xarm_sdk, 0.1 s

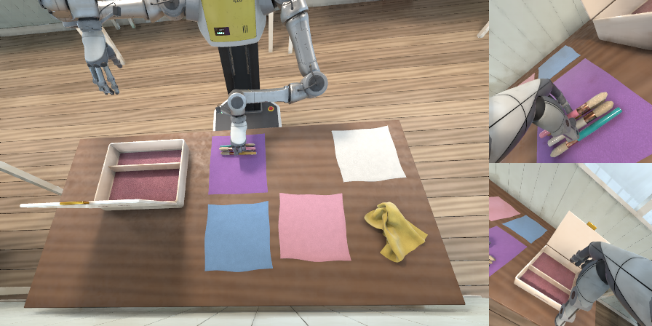R 497 -383 415, 0 0 -100, 100 0 0, 104, tips 9 -10 133, 25 112 135, 7 113 135, -11 113 131. L 590 -4 30, 0 0 -100, -100 2 0, 1, tips 18 -39 122, 19 -65 123, 7 -48 69, -11 -45 62. Base. Camera 1143 103 999, -44 -7 -89, 1 100 -9
right.set_servo_cartesian([497.2, -383.3, 415.2, -179.9, -0.1, 90.0])
right.set_gripper_position(850)
right.move_thumb(8.8, -9.9, 133.1)
right.move_index(24.9, 112.2, 134.9)
right.move_middle(6.5, 112.7, 135.4)
right.move_ring(-11.4, 113.1, 131.4)
left.set_servo_cartesian([589.6, -4.4, 29.6, 179.8, 0.0, -91.4])
left.set_gripper_position(8)
left.move_thumb(17.8, -39.3, 122.4)
left.move_index(18.7, -64.9, 123.4)
left.move_middle(7.2, -48.1, 69.4)
left.move_ring(-10.7, -45.4, 62.1)
base.move(0.0, 0.0, 0.0)

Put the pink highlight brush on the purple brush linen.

right.set_servo_cartesian([497.2, -383.2, 415.2, -180.0, 0.0, 90.0])
left.set_servo_cartesian([589.7, -5.2, 24.1, 179.9, -0.1, -91.4])
left.set_gripper_position(0)
left.move_thumb(18.6, -43.7, 120.2)
left.move_index(19.6, -60.3, 121.3)
left.move_middle(7.2, -48.2, 69.4)
base.move(0.1, 0.3, 0.0)
